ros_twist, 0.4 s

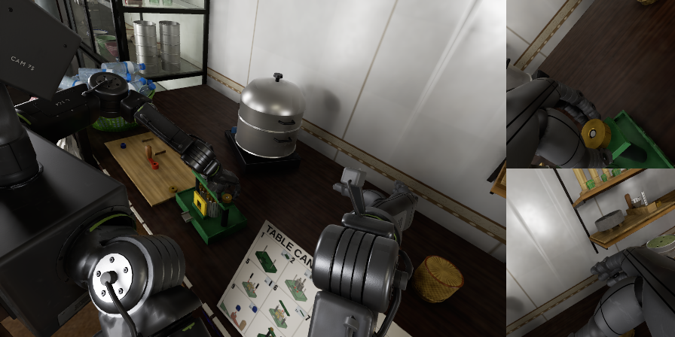R 341 -441 495, 81 48 -33, 53 -84 10, 81, tips 13 -10 103, 18 89 104, 3 90 105, -11 90 102, -24 88 86. L 490 -98 158, 0 0 -100, -88 47 0, 32, tips 12 -17 105, 21 -60 106, 5 -61 105, -8 -36 47, -18 -35 43. Base. Camera -58 -408 752, 74 32 -59, 49 -86 14

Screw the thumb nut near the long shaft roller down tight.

right_twist: {linear: {x: 0.000, y: 0.000, z: 0.000}, angular: {x: 0.00, y: 0.00, z: 0.00}}
right_gripper: {position: 0.081}
right_thumb: {thumb_x: 0.000, thumb_y: 0.000, thumb_z: 0.000}
right_index: {index_x: 0.000, index_y: 0.000, index_z: 0.000}
right_middle: {middle_x: 0.000, middle_y: 0.000, middle_z: 0.000}
right_ring: {ring_x: 0.000, ring_y: 0.000, ring_z: 0.000}
right_little: {little_x: 0.000, little_y: 0.000, little_z: 0.000}
left_twist: {linear: {x: 0.000, y: 0.000, z: 0.000}, angular: {x: 0.00, y: 0.00, z: 0.00}}
left_gripper: {position: 0.038}
left_thumb: {thumb_x: 0.000, thumb_y: 0.000, thumb_z: 0.000}
left_index: {index_x: -0.002, index_y: 0.001, index_z: 0.000}
left_middle: {middle_x: 0.000, middle_y: 0.003, middle_z: 0.000}
left_ring: {ring_x: 0.000, ring_y: 0.005, ring_z: 0.013}
left_little: {little_x: 0.000, little_y: 0.002, little_z: 0.011}
cmd_vel: {linear: {x: 0.000, y: 0.000}, angular: {z: 0.000}}
